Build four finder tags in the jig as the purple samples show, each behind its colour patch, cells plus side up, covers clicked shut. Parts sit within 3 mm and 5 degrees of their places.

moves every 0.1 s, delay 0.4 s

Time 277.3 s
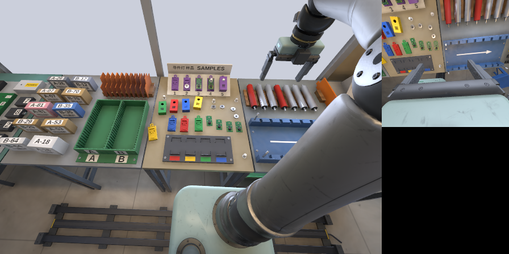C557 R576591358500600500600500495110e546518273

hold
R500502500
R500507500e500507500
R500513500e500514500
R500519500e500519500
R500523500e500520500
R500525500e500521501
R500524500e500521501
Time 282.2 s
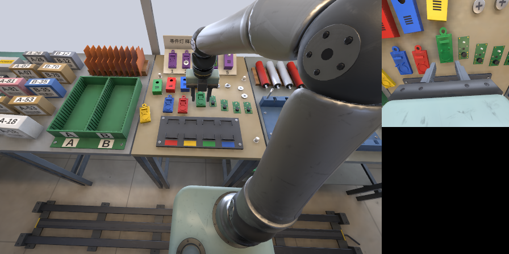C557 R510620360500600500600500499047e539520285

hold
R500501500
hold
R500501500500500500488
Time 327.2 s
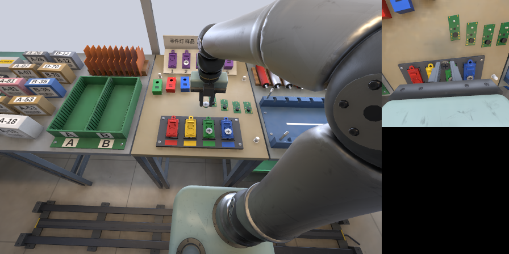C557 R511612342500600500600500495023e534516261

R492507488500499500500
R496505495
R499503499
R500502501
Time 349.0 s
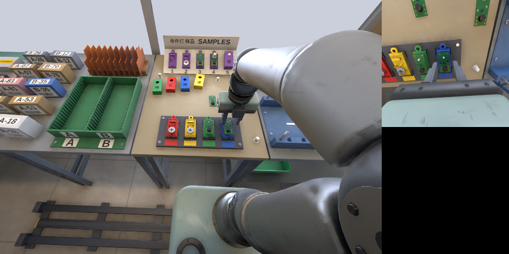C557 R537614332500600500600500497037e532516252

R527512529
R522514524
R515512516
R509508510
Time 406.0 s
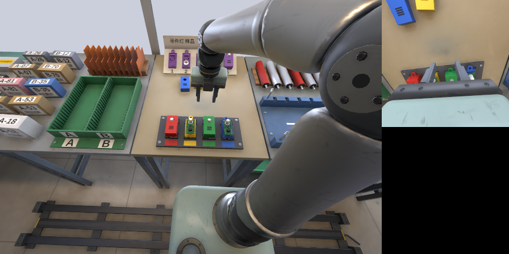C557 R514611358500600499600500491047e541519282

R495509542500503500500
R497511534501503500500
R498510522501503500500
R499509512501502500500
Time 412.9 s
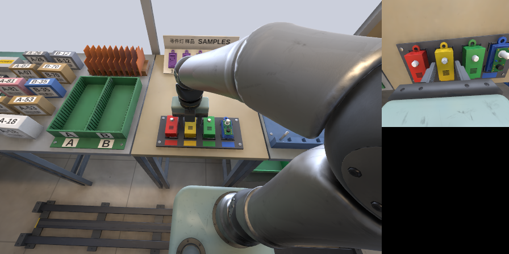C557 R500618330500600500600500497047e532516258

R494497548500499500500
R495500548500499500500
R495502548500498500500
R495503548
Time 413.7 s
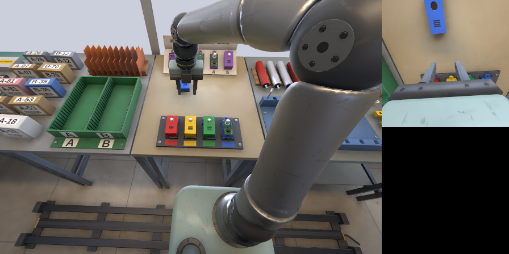C557 R496612368500600499600500501047e540525298

R497510520501499500500
R499508512500499500500
R500505505
R500504501
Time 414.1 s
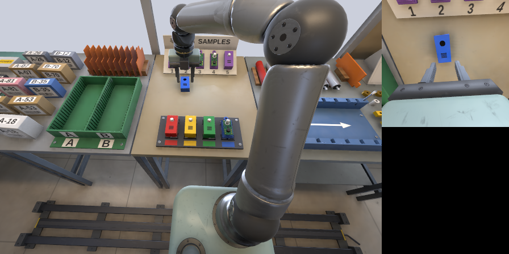C557 R494615386500600500600500503047e540534314

hold
hold
hold
R499509499
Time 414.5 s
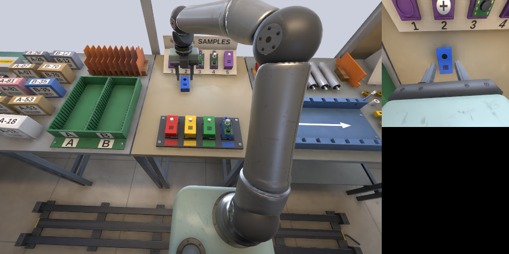C557 R493619391500600500600500504047e540536317

R499517498
R500518499500499500500
R500513500
R500508500
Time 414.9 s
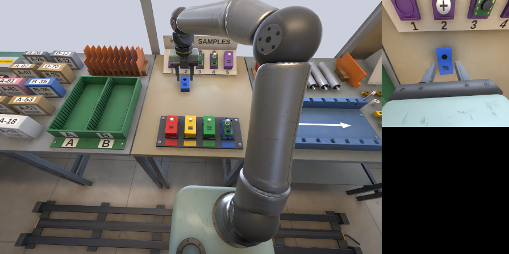C557 R493620390500600500600500503047e540537317

R500503500
hold
R500500501500500500481
R500500500
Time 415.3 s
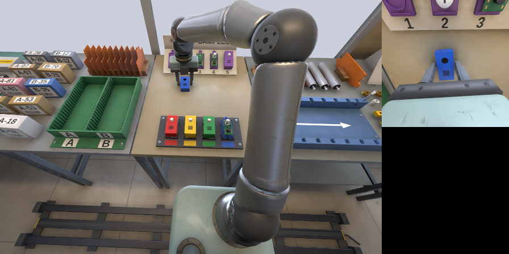C557 R493626390500600500600500504047e540538319

hold
hold
hold
hold
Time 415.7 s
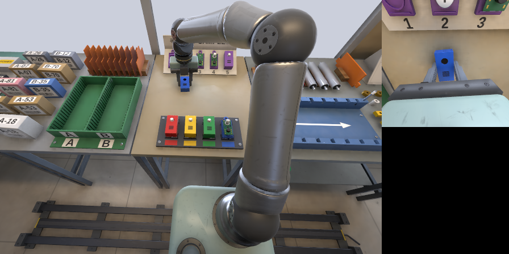C557 R493626390500600500600500504039e540538319

R501489499
R503478496
R510470485500501500500
R516468475
R522471466500501500500
R525479462500501500500
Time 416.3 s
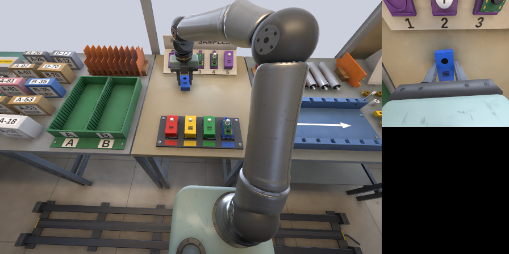C557 R494622389500600500600500504039e540536317

R527485459500502500500
R528490458
R528494457499501500500
R528496458499501500500
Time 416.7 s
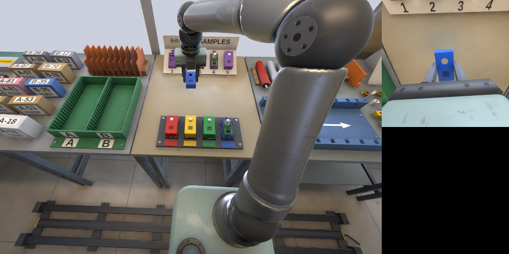C557 R503610376500600501600500503039e543525299

R528498457
R528501457499501500500
R528503458499502500500
R527505460
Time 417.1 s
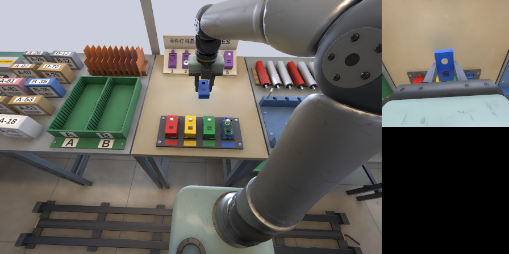C557 R515606357500600501600500501039e540517275

R524507464500501499500
R519509471500501499500e483504474
R513509481499501500500e488503486
R508507489499501500500e495501494
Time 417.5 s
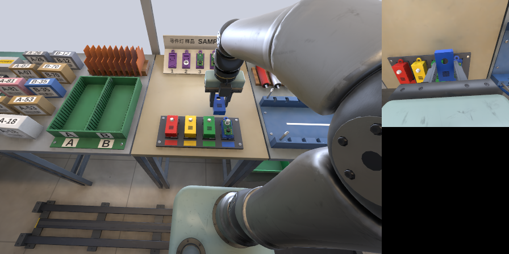C557 R527608338499600500600501499039e530516254

R503505495
R501503498
R500502501
hold
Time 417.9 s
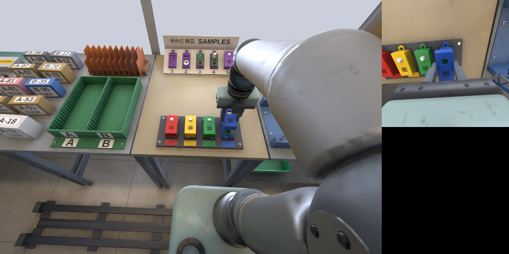C557 R534611329500600500600500497039e525518246

R500500500
hold
R500501500
R500509500
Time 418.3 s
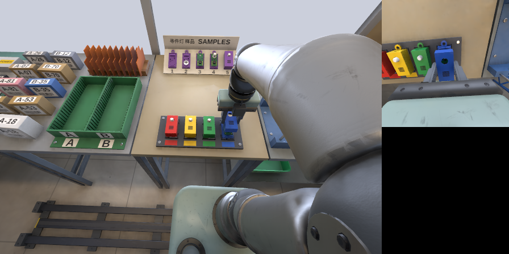C557 R534612329500600500600500497039e526518246

R500518499
R500519500
R500514500
R500511500
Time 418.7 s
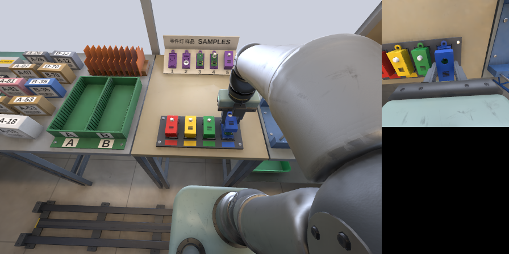C557 R534614329500600500600500497039e526518247

R500510500
R500511500
R500512500
R500512500
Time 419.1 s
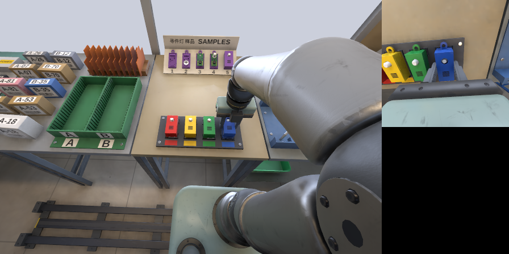C557 R534621328500600500600500497039e528517250

hold
hold
R500506500
R500501500
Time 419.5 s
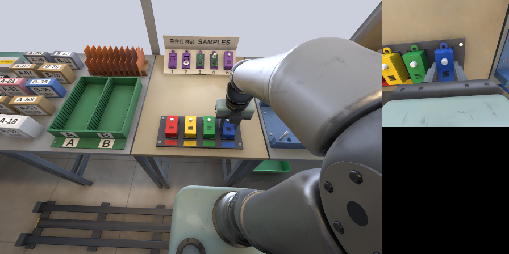C557 R534622329500600500600500497039e529517252

R500500500
R500500500500500500510
R500500500500500500508
R500499500
hold
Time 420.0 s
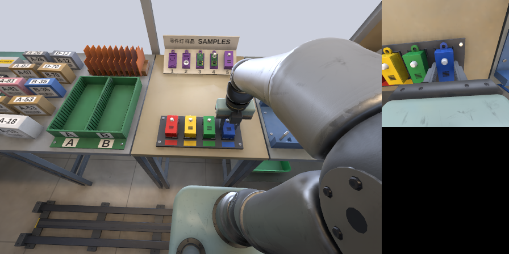C557 R534622328500600500600500497039e529517251

R500497500
R500490500
R500481500500500500523
R499471501
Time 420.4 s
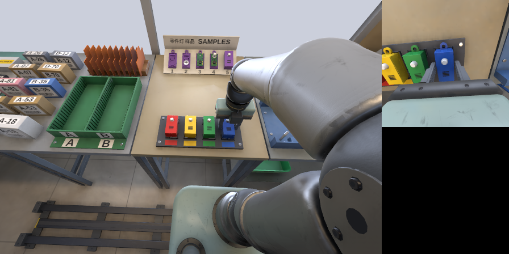C557 R534622328500600500600500497047e529517251

R498463502
R497458505
R495459508
R491470514
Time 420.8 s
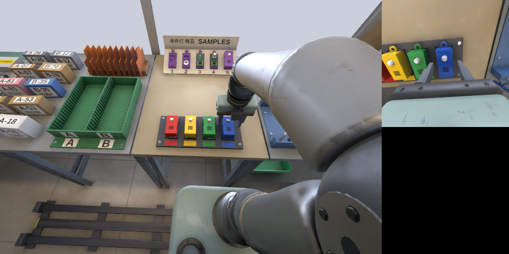C557 R534614329500600500600500497070e526518247

R488483518
R489494516
R492501511
hold
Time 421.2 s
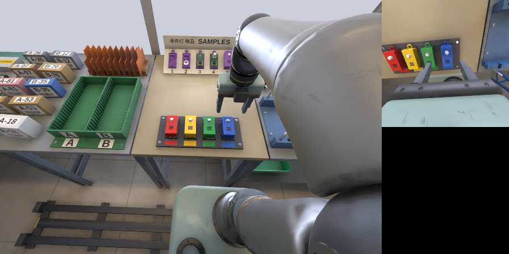C557 R531597332500600500600500497070e525518245

R499501502
hold
hold
hold
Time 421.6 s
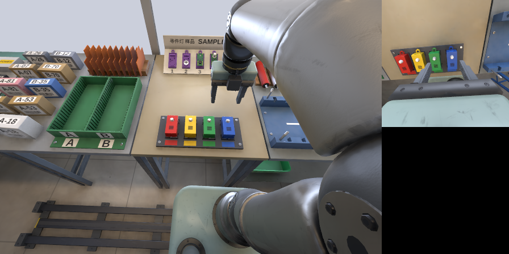C557 R528596337500600500600500497070e528517249

hold
hold
hold
hold
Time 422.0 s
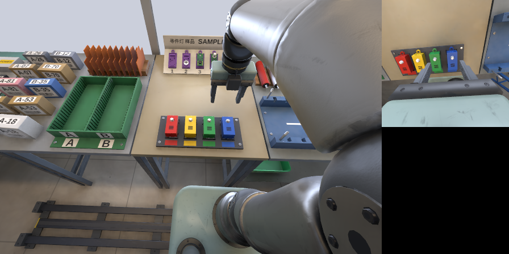C557 R528596337500600500600500497070e528517249

hold
hold
hold
hold
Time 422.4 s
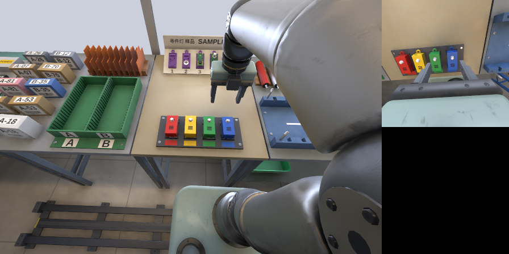C557 R528596337500600500600500497070e528517249

done
